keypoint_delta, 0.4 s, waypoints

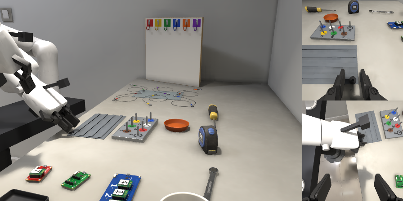R -345 147 655, 12 90 42, 92 6 -38, 89. L -258 295 775, 75 64 -17, -23 0 -97, 35. Camera 336, 0 28 96, 100 0 0

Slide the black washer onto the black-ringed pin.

R500500500 L500510500501502511496502489
